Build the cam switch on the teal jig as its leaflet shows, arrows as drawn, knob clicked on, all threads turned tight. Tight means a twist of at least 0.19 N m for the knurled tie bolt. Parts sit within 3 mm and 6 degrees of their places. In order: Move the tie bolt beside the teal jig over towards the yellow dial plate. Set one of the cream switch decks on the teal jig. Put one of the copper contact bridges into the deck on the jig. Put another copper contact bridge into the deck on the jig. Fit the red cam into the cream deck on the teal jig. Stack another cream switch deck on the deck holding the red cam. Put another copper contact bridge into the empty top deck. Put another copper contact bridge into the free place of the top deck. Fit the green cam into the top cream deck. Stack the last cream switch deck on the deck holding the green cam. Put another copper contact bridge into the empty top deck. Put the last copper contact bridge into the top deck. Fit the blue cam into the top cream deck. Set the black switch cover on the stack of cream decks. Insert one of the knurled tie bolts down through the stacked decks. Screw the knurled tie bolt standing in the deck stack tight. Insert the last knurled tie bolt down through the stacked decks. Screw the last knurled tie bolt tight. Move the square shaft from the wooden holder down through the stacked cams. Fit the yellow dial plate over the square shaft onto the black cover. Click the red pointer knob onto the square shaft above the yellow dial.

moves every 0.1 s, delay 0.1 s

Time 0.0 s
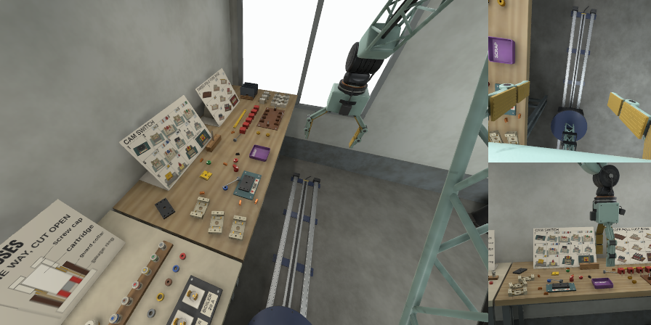C547 R596629403500600500593500464176e574469315

hold
B499500504
B496500515
B492500531
B489500546
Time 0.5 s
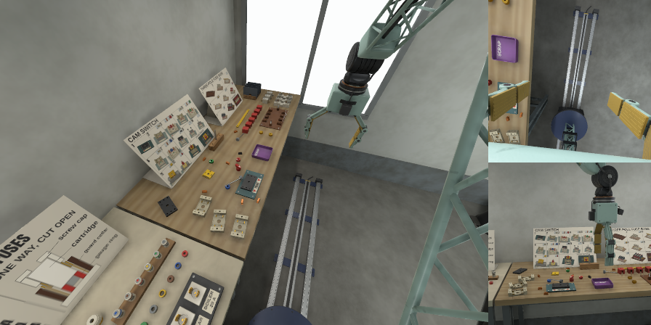C547 R596629403499600500593500464176e576469315

B486500558
B484501567
B482502572
B482503573
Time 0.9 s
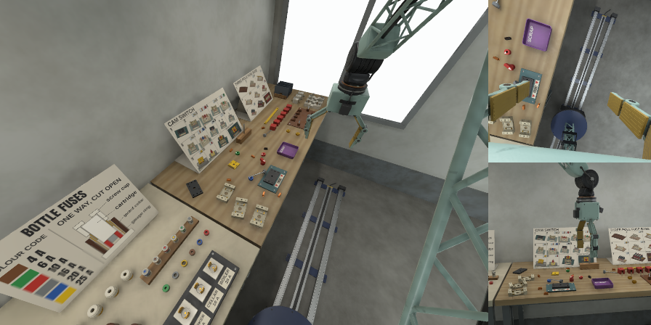C547 R596629403500600500593500464176e578470315

B483504571
B485505565
B487505557
B490504544
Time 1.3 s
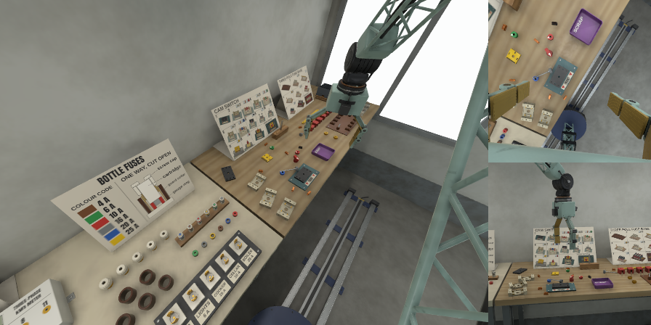C547 R596629403501600499593499464176e577470315

B493502530
B497501514
hold
hold
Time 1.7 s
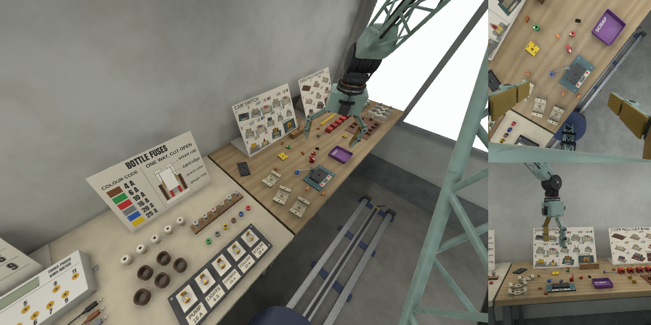C547 R596629403501600500593499464176e574469315

hold
hold
hold
hold
R500501500
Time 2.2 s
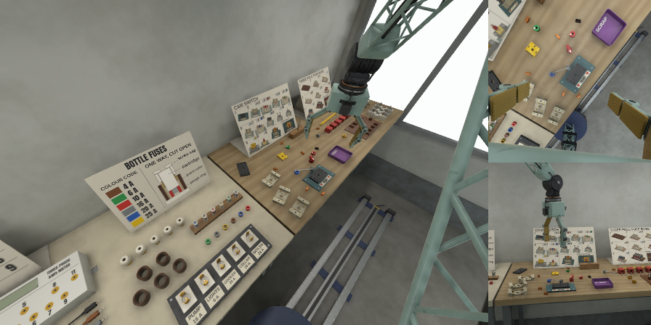C547 R596629403500600500593500464176e574469315

R500505500e500504500
R500510500e500511500
R500517500e500517499
R500521500e500521500
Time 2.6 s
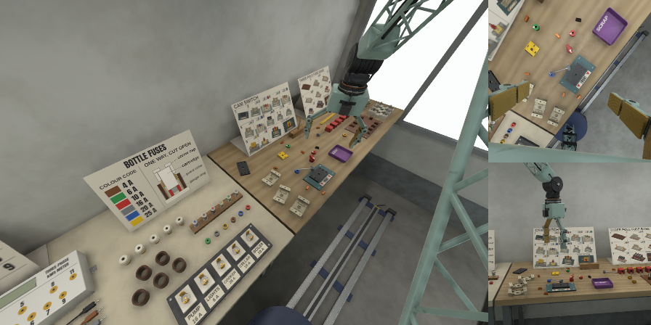C547 R596629403500600500593500464176e575469315

R500526500e500523502
R500526500e500523502
R500525500e500522501
R500522500e500521500
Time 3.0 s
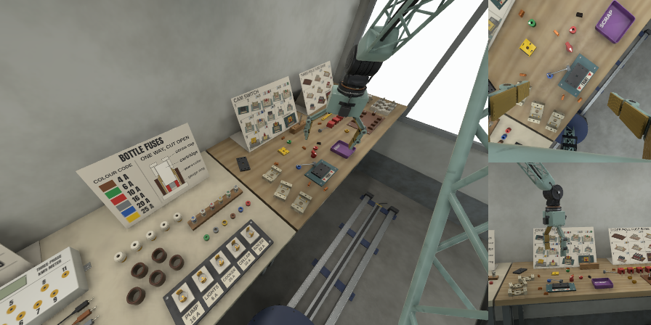C547 R596631403500600500593500464176e575469315

R500520500e500520499
R500519500e500520499
R500520500e500521500
R500521500e500521499
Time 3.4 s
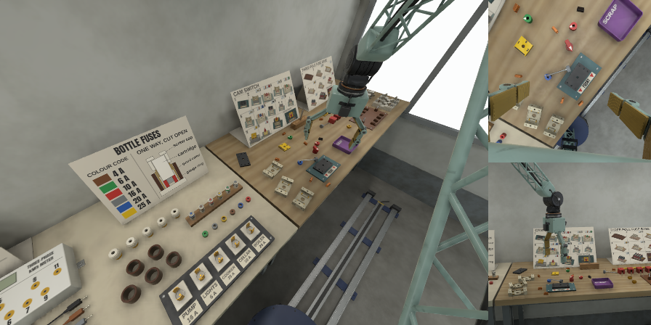C547 R596631403500600500593500464176e575469316

R500522500e500522500
R500521500e500521500
R500520500e500520500
R500520500e500520500
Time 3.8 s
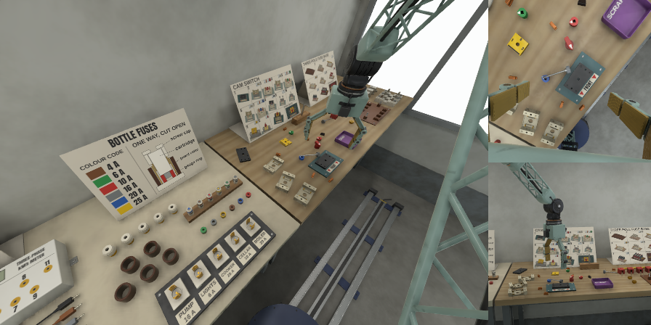C547 R596631403500600500593500464176e575469316

R500519500e500520499
R500521500e500521500
R500519500e499520499
R500516500e499519497
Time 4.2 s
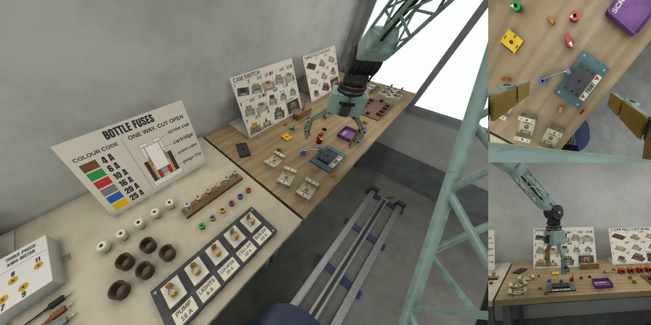C547 R596631403500600500593500464176e575469316

R500509500e499513497
hold
hold
hold
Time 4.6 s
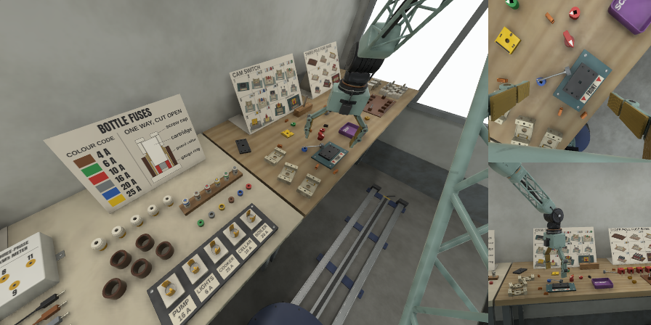C547 R596629403500600500593500464176e574469314

hold
hold
R499497502500506500500
R497494504500513500460
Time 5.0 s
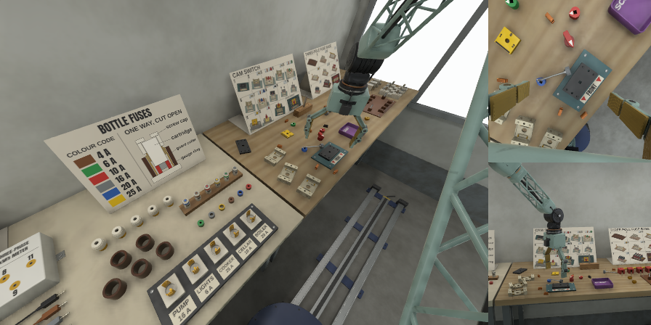C547 R596629403500600500593500463176e575469315

R495496507500523500460
R494501510500531500460
R493504512500535500500
R493505512500535500460
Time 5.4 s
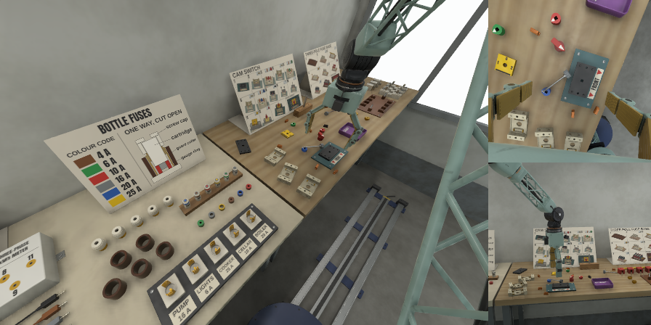C547 R594628407500600500573500431161e573470316

R493506511500534500460
R493507511501533500460
R494506509501528500460
R496506507501522500460
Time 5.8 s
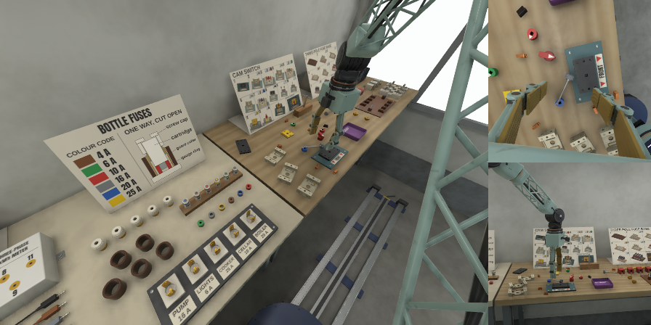C547 R591630411500600500530499405103e572473320

R498506505500515500460
R498505503500509501460
R499502502501504501460
R500501500501501500468
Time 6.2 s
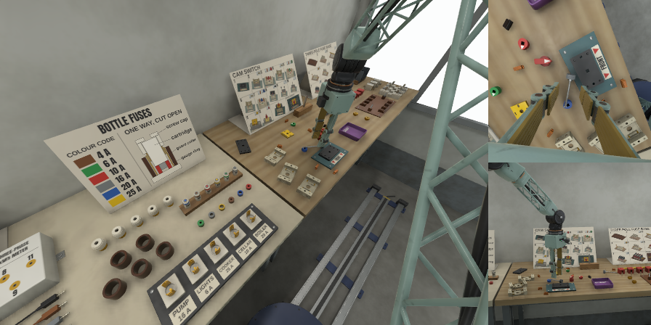C547 R590633413500600499511499401045e572475323

hold
hold
R500508501500501500500
R499516501500502500500
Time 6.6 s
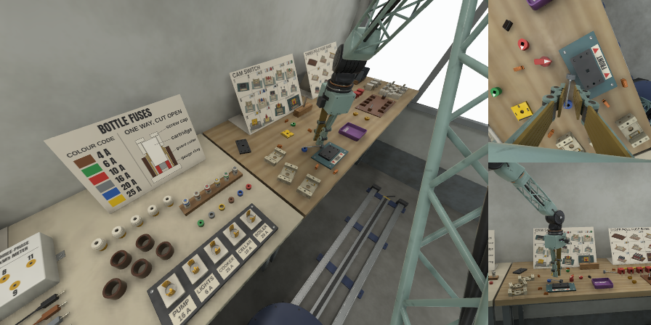C547 R590633413500600500510500401020e572475322

R500519501
R500515500
R500511500
R500508500500500500480
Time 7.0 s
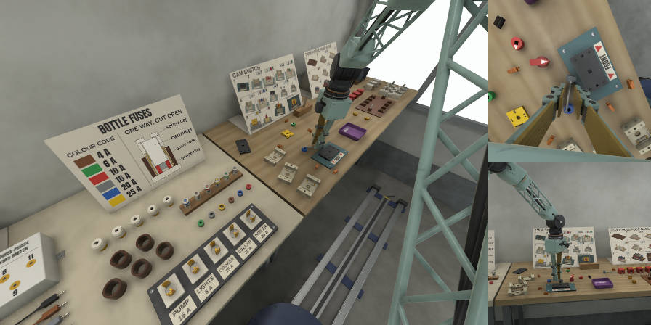C547 R590640414500600500509500400020e572478326

R500503500
R500502500
hold
hold
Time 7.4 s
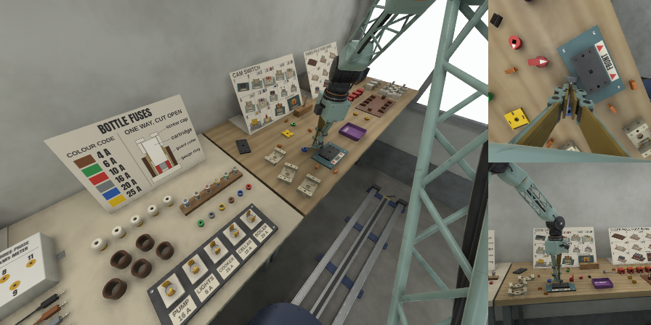C547 R590641414500600500509500400004e573479327

hold
hold
R500492500
R498486502500499500500
R491487509500495498500
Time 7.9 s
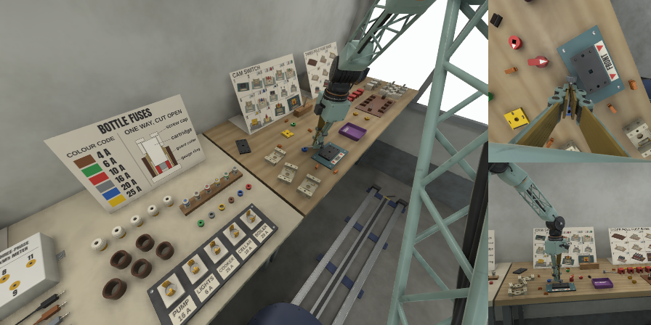C547 R590641413500600500509500400004e573478326

R483496518501490496500
R476504525501486494500
R474509527501484494500
R477512525502486495500
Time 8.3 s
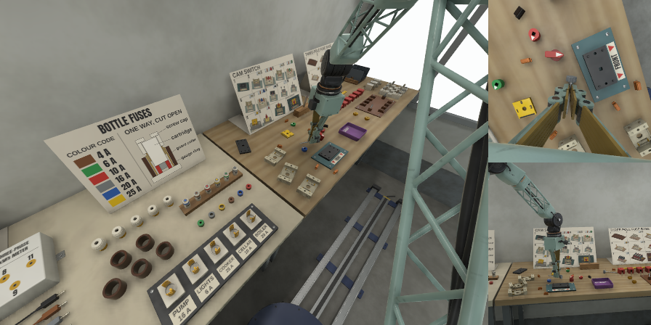C547 R584638420504600500521499402004e567479329

R482511518503490497500
R490509510503494499500
R496509504502497500500
R500506501
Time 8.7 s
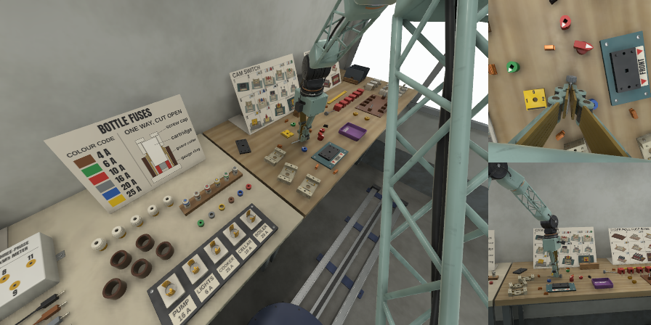C547 R576642428510599503537499407004e561484334

hold
hold
hold
R500500500500500500511
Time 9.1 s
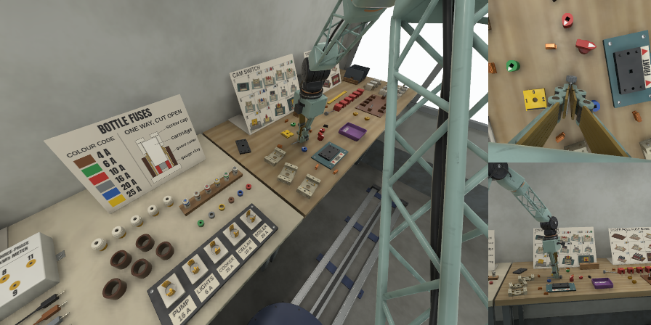C547 R576644428510599504537500407004e561484334

hold
hold
hold
R500499500
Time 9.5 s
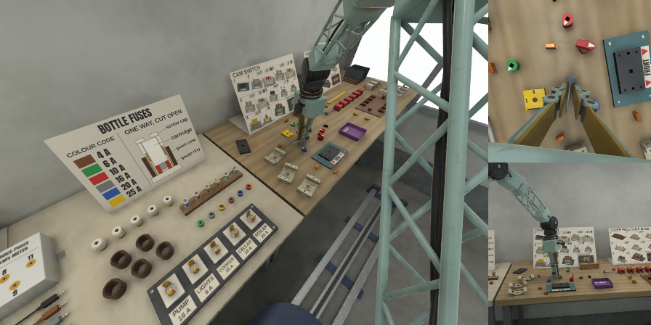C547 R576644428509599504537500407017e561484334

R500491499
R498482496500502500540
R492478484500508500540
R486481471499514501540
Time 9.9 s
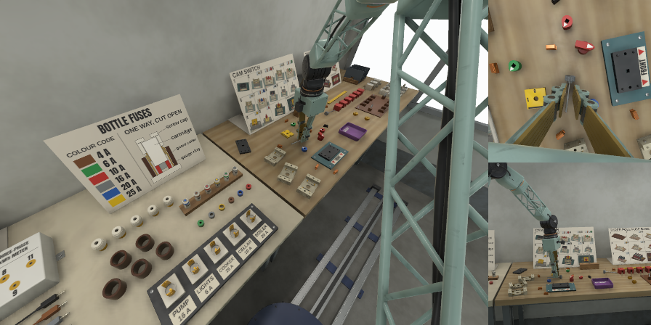C547 R575640428510599504536500407017e560482332

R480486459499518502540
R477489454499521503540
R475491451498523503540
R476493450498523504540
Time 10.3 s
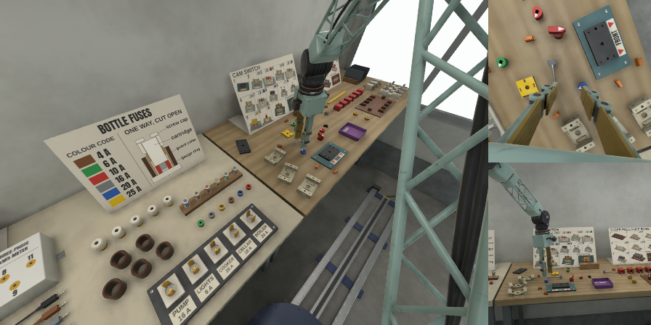C547 R568634413508600503512502401064e557472321

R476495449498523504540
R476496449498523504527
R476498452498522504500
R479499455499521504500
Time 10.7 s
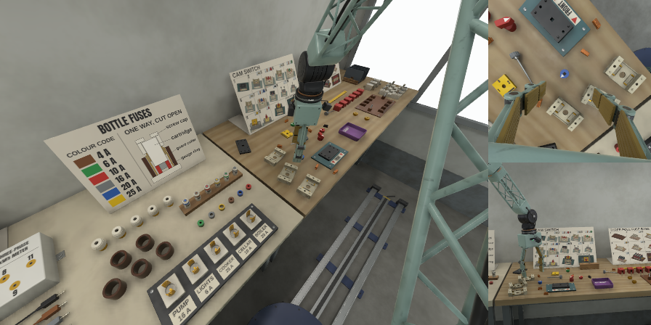C547 R557631392504600501478502402120e553463308

R482501462499517503500
R486502470498513502500
R490503481498509502500
R494504488498506502500
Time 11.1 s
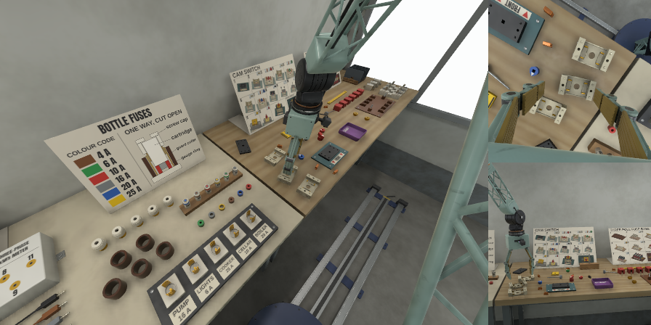C547 R550631376502600502454502411120e550457297

R497503495
hold
hold
R500510499
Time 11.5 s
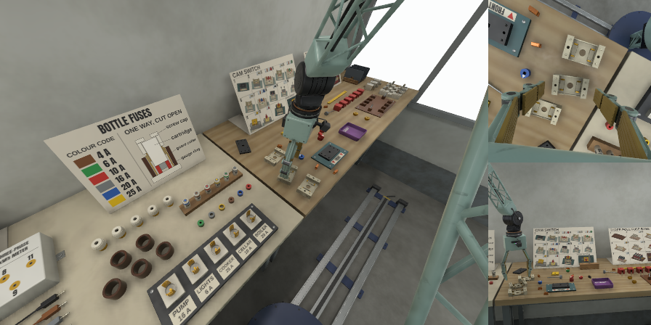C547 R548632372500600501449501414120e550457297

R500520499
R500523500
R500519499
R500513499
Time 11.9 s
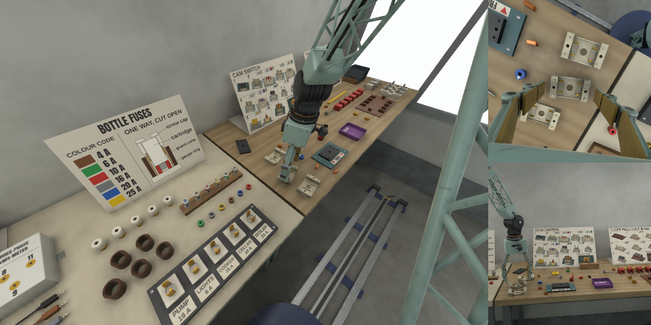C547 R548639372500600500450500414120e550459302

R500509500500500500476
R500504500
hold
hold
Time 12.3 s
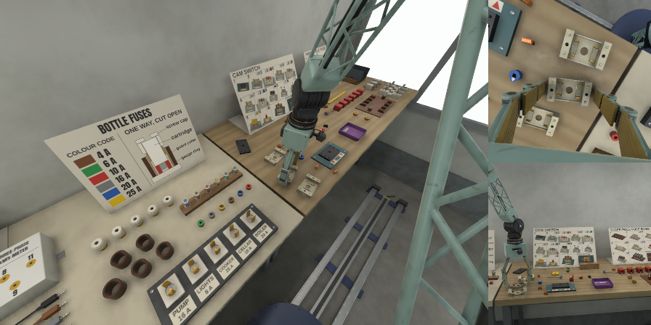C547 R548643372500600499450500414115e550461305

hold
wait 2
R500500501500500500495
hold
R500500500
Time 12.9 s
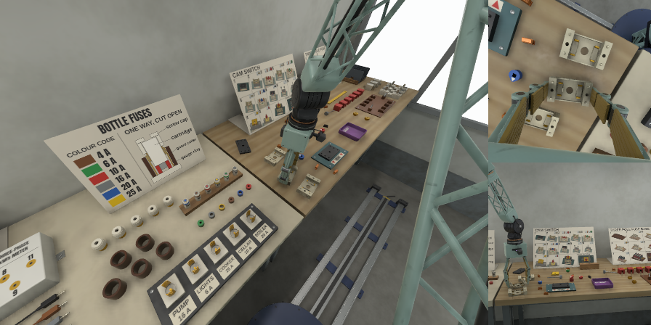C547 R548643372500600500450500414099e550461305

hold
R502493501
R506481504500501500500
R516473509500503500500
R529473517500505500500
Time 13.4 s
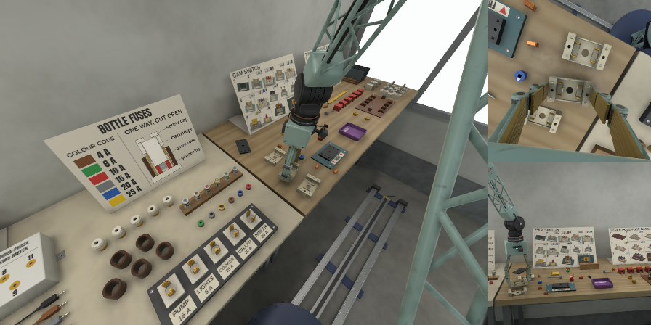C547 R550638373500600500449500414099e550460303

R540480523500506500500
R546486526500507500500
R548493528500508499500
R549498528500508498500
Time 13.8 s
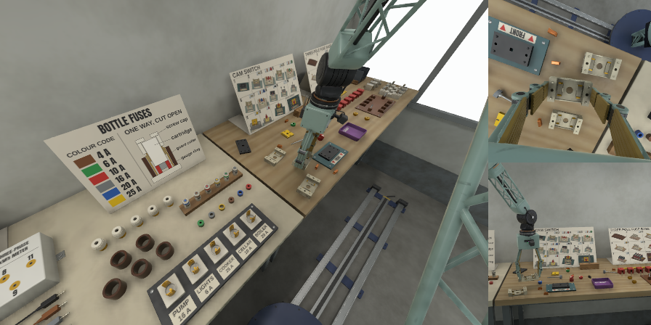C547 R566630383498600499441498419099e559459302

R549501528501507498500
R548503528501507498500
R547505527501508498500
R545508526501507498500
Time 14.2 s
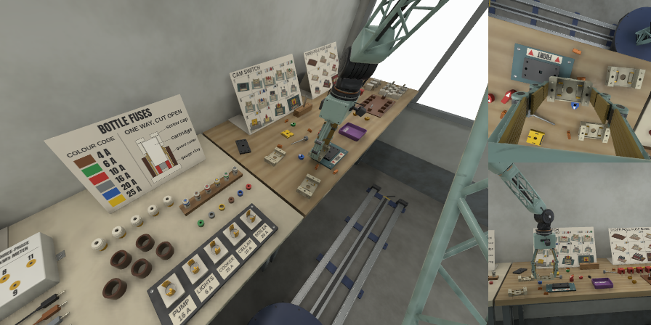C547 R587630395498600499432498426099e569465309

R539509523502506498500
R531509519502505498500
R521509512501504498500
R511510506501502498500
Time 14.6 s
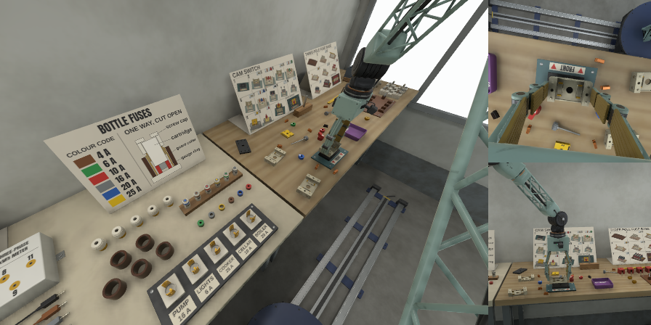C547 R602633403498600499426498432099e579472317

R503509502
R500504500
hold
hold
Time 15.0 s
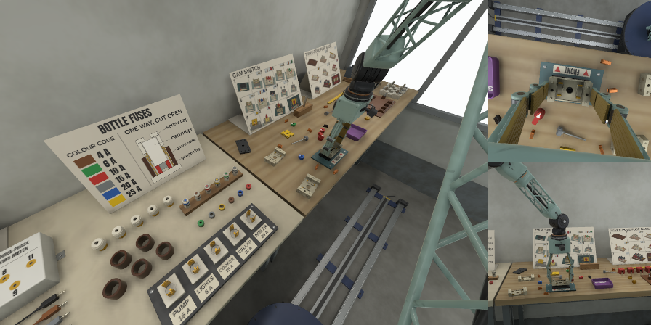C547 R604636404500600500426500433099e580473319

hold
R500502500
R500503500
R500506500
R500507499
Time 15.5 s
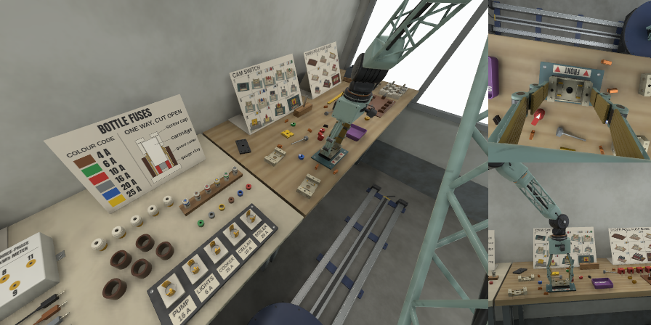C547 R604637404500600500426500433099e580474319

R500506500
hold
hold
R500501500500500500510
hold
